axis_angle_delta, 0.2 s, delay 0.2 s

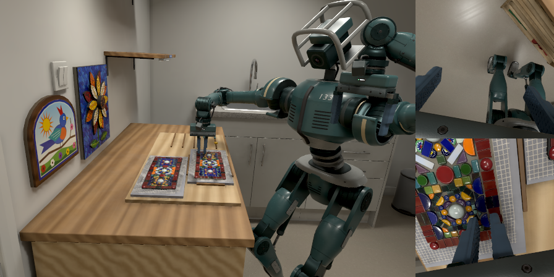R 369 -335 40, 0 0 -100, 86 -51 0, 15. L 329 292 307, 0 0 -100, 0 -100 0, 110. Base. Camera 995 629 449, -54 -79 -29, -84 55 5

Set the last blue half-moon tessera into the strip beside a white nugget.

right position: 0.7 2.3 2.4; rotation: 0.01 -0.02 1.00 2.1; gripper: 5.5
left position: 0.0 0.0 0.0
base: 0.0 0.0 0.0
